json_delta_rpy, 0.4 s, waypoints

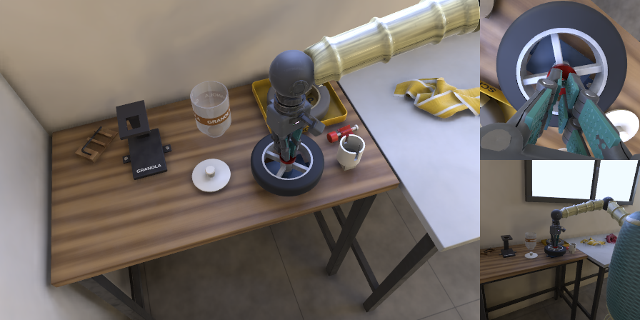R 665 -229 898, 0 2 -100, 22 98 2, 8. Camera 349 189 1612, 43 -37 -82, -71 -70 -6

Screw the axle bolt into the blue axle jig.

{"arm": {"position": {"x": -5.3, "y": -7.7, "z": 0.6}, "rotation": {"roll": -0.4, "pitch": 0.5, "yaw": -48.1}, "grip": 0.00}}
